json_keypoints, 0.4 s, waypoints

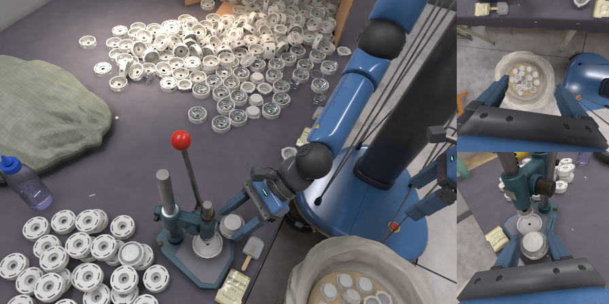R 640 -322 68, 68 -43 -60, -53 -85 1, 54. L 427 -14 166, 26 -27 -93, -96 -2 -26, 94. Camera 919 -202 755, -52 -27 -81, -52 86 5
{"right": {"points": [558.8, -270.3, 140.4, 659.5, -290.4, 68.2, 620.5, -352.8, 68.7]}, "left": {"points": [396.1, 19.0, 277.2, 372.4, -15.1, 151.1, 482.3, -12.8, 181.2]}}

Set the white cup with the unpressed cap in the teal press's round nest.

{"right": {"points": [568.7, -275.4, 140.0, 668.4, -297.1, 67.9, 631.4, -356.3, 68.3]}, "left": {"points": [396.5, 19.0, 277.1, 372.7, -15.2, 151.0, 482.7, -12.8, 181.1]}}
